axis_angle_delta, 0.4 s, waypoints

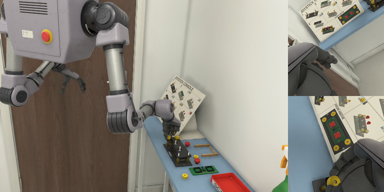R 377 -370 866, -1 -1 -100, 99 -12 -1, 16, tips 16 31 124, 22 62 125, 5 63 125, -11 40 59, -27 37 54. L 320 190 1019, 0 -1 -100, -70 72 0, 96, tips 15 12 123, 26 -105 124, 5 -106 125, -16 -106 122, -40 -102 103. Base. Camera -721 -684 1484, 87 37 -34, 41 -91 6

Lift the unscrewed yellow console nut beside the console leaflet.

right position: -0.1 -0.3 0.1; rotation: 0.02 0.00 1.00 53.6; gripper: 0.2; thumb: -0.1 1.7 -0.6; index: -0.1 -0.8 -0.3; middle: 0.0 -1.0 -0.3; ring: 0.0 0.1 -0.2; little: 0.0 0.2 -0.3
left position: 0.0 0.0 0.0; rotation: 0.83 -0.54 0.12 0.1
base: 0.0 0.0 0.0
